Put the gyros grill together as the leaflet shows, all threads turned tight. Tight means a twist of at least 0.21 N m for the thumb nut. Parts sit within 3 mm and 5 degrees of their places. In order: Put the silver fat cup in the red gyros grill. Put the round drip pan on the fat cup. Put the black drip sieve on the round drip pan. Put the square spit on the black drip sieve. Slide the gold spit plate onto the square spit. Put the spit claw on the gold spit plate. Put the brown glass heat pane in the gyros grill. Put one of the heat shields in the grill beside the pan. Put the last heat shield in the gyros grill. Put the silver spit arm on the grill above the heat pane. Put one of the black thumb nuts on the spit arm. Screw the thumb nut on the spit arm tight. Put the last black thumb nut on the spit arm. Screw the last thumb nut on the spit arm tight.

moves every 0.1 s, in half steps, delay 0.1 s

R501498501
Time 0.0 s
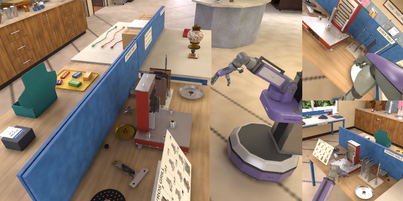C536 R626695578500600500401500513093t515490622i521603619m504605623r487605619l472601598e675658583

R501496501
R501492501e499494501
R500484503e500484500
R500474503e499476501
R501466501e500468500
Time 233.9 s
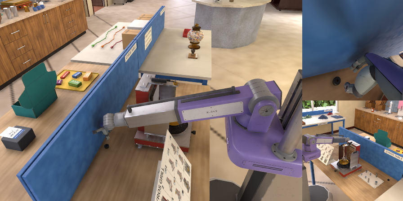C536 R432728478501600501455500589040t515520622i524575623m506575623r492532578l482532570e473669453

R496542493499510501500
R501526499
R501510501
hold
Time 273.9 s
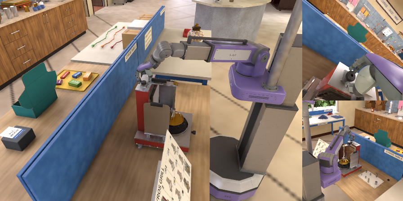C536 R491648507501600501403500525034t514523622i524572623m505572623r492528568l482531559e542602512

R500496503497386500500r500502507l500501505
R500496503496384501500i499500500r500501503
R501498501496384501500r500501502l500500505
R500498503497386500500l500500504
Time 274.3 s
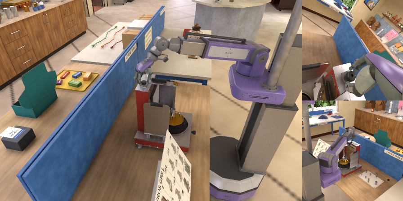C536 R491648507500600501414501449034t514523622i524572623m506571623r492531577l482532566e537602529

R500498503497392500500
R500496503497428500500
R503496503499468499500
R504496501
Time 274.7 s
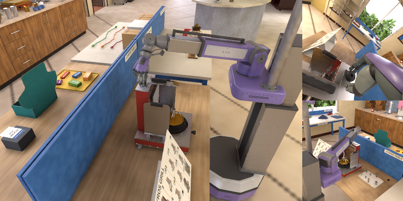C536 R491648507499600500465500406034t514523622i523572623m506571623r492532578l482532570e522602538

R504496501499500499500
R501498501
hold
Rt501504500i500496500m500496500
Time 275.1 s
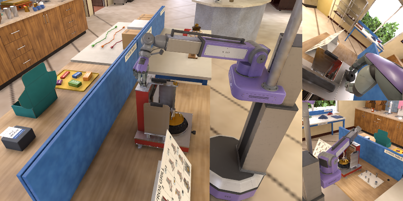C536 R491648507500600500468500405034t514523622i523572623m506571623r492532578l482532570e521602538

R503496503500502500500t501506500i500494500m500494500
Ri500494500m500494500
R501498501500504500500t500502500i500494500m500494500
R501498501500506500500t500504499i500497500m500497499
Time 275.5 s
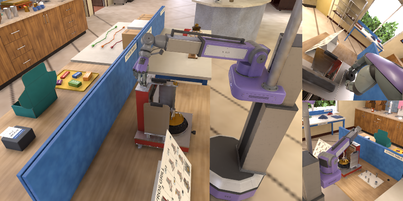C536 R491648507500600500467500406026t515526622i523567623m506567623r492532578l482532570e521602538

R504498501500510500500t501513496i499494498m500494497r500499497l501500498
R503498503500532500500t502521493i499490498m499491496r500499496l501499496
R503498503500570500500t503522492i499489497m499489495l502499496
R504498501500600500500t503522492i499488497m499489496r500499496l502499496
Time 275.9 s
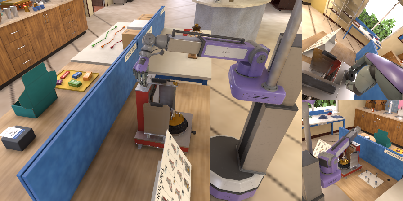C536 R491648507500600500458500409023t514528622i524566623m507566623r492531576l482532568e524602537

R503498500501610501500i498488497r500499496l502500496
R503498500501612501500m500488496r500499496l501499496
R503498500501614501500t505522492r500499496l501499496
R501498501501614501500r500499496l500500497
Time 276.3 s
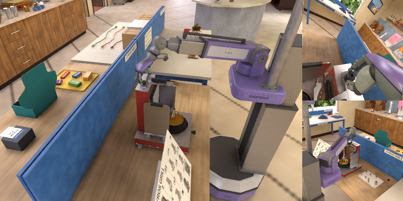C536 R491648507501600500409501459022t514528622i524565623m506566623r492530572l484531563e539602528

R501498501501614501500
R503498500501612501500r500499496l500500498
R503498500501614501500
R501498501501614499500r500500496l500501498
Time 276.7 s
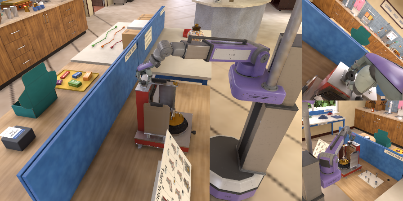C536 R491648507500600500406500534022t514528622i524565623m507565623r492529568l483530559e542602510

R501498501501616499500
R501498501501616499500
R501498501501614499500r500500497
R500496500501590499500
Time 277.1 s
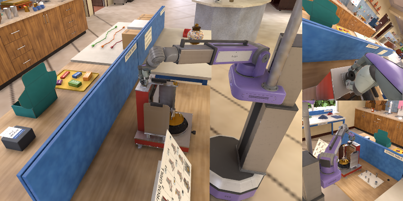C536 R491648507499600500458500591022t515528622i524565623m507565623r492529565l483531557e529602495

R500496500500548497500
R501496501500516497500
hold
hold
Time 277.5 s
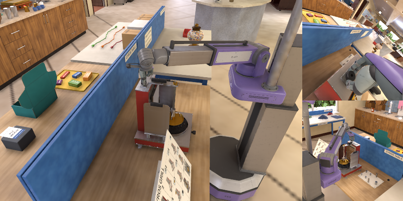C536 R491648507499600500497500600022t514528622i524565623m507565623r492529564l483531556e519601490

R501498501t504517495i498491498m499491497
R501498501500498500500t501506499i499497500m500497499r500500499
R501498501500496500500t500499500i500501500m500501500r500500501
R501498501500486500500r499500500
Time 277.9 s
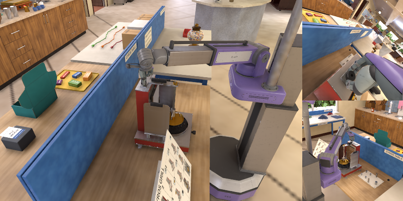C536 R491648507500600501497499600023t514528622i524566623m506566623r492529564l483531556e518601490

R501498501500452500500t500499500i500501500m500501500r500500499
R501498501500414500500i500501500m500501500r500500499
R504498501500390500500t500497500i500503500m500503500
R504498501499384501500t500495499i500505499m500506499r500500503l500499504
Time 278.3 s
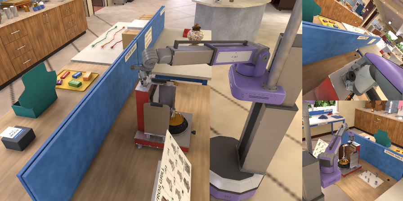C536 R491648507500600501467500595027t514526622i524567623m507568624r492529565l483531557e526602493

R503498503499384501500t500496499m500504499r499501507l500500504
R503496503499386501500t501499499r499501506l500500509
R503496503499386501500t501501500i500501500l500500505
R503498503499386501500r500501503l500500506
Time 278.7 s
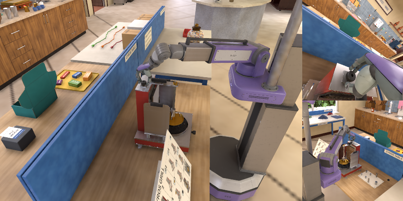C536 R491648507501600501410500543035t514522621i524572623m507573623r492529570l483531561e540602507

R501498504499384501500m500499500r500501503l500500505
R501498504497384500500r500501503
R500496503496384501500r500501503
R501498501497384500500r500501503l500501502
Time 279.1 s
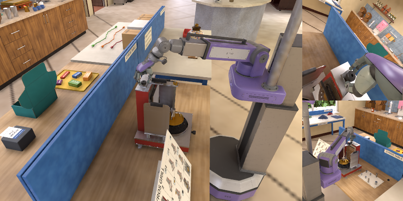C536 R491648507501600502405501468034t515523622i524572623m507572623r492531575l482531567e540602525

R501496501497384500500l500501502
R500496503497392500500
R500496503497428500500l500501502
R501498504499468499500
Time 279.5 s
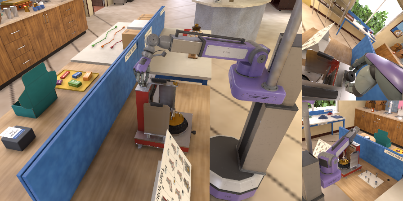C536 R491648507499600501455500410034t515523622i524572623m507572623r492531578l482531569e525602537

R504498501
R503496503499500499500
hold
Rt500503500i500496500m500497500
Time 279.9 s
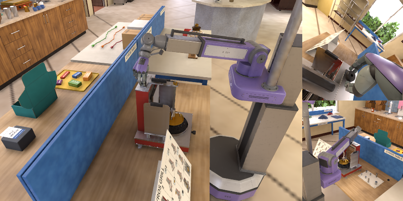C536 R491648507500600500468500405034t515523622i524572623m507572623r492532578l482532570e521602538

R503498500500502500500t500504500i500494500m500495500
R503498500500504500500t500504500
R501498501500504500500t500504500i500494500m500495500
R503498503500506500500t500499500i500494499m500495500
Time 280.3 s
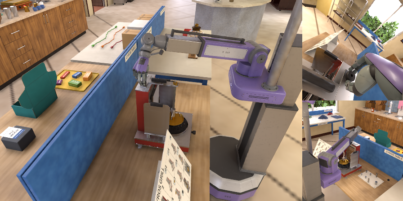C536 R491648507500600500467500406026t515526622i524567623m507567623r492532578l482532570e521602538

R503498503500508500500i500499500m500498500
R503498503500532500500t501508498i499495499m500497499r500499498l500500499
R503498503500570500500t501516495i498491498m499493497r500499496l501499497
R504498501500600500500t502522493i498488497m499490496l502499496
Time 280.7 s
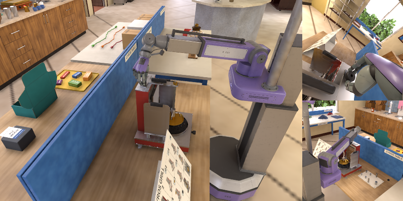C536 R491648507500600500458500409025t515526622i524566623m507566623r492532578l482532570e524602537

R504498501499612501500i498488497r500499496l502500496
R503498503500614503500i498487497m500489496r500499496l502500496
R503498503501614501500i498488497r500499496l501499496
R503498500501614501500r500499496l501499496
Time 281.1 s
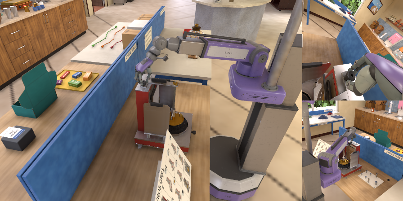C536 R491648507501600500409500459022t514528621i524565623m506566623r492530574l483531565e539602528

R503498500501614501500t504519493r500499496l501499496
R503498500501614501500
R501498501501614499500r500499496l500500498
R501496501501614499500
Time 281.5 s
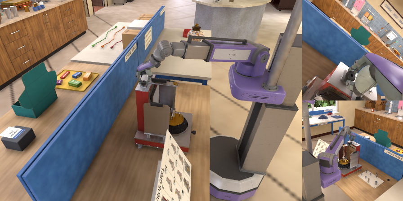C536 R491648507500600499406500535022t514528621i524565623m507566623r492529570l484530560e542602510

R501496501501614499500r500499496l500501499
R503498500503614500500
R501496501501616499500t504520493r500500496l500501499
R501496501501592499500
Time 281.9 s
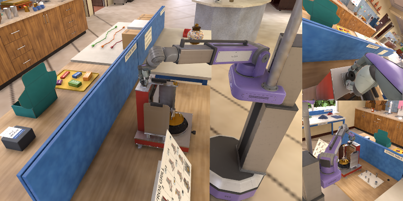C536 R491648507499600500457500590022t514528621i524564623m507565623r492528567l483531558e529602495

R501496501501550499500
hold
hold
hold
